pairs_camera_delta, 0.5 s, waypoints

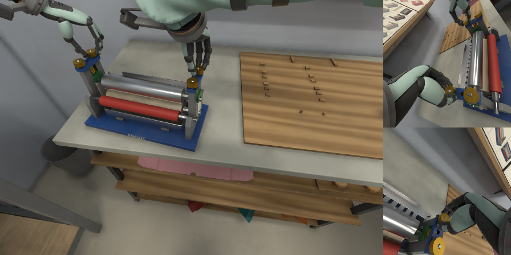R 12 -134 397, 5 62 78, 48 -70 53, 17, tips 13 24 104, 18 53 105, 3 55 105. L -254 -192 441, 1 62 78, -85 41 -32, 17, tips 14 -25 104, 17 -54 106, 3 -54 105. Base. Head 0 34. Camera 401, 0 -62 -78

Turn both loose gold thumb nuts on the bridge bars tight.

R: position x=+0 y=-1 z=+0 rotation rx=-0.1 ry=+16.8 rz=+21.0 grip=-15 thumb thumb_x=+1 thumb_y=+12 thumb_z=-3 index index_x=+0 index_y=-8 index_z=-3 middle middle_x=+0 middle_y=-5 middle_z=-2 | L: position x=+0 y=+0 z=+0 rotation rx=+0.3 ry=+16.8 rz=+21.0 grip=-15 thumb thumb_x=+0 thumb_y=-12 thumb_z=-3 index index_x=+0 index_y=+10 index_z=-3 middle middle_x=+0 middle_y=+5 middle_z=-2 | base forward=+0 left=+0 turn_left=+0.0
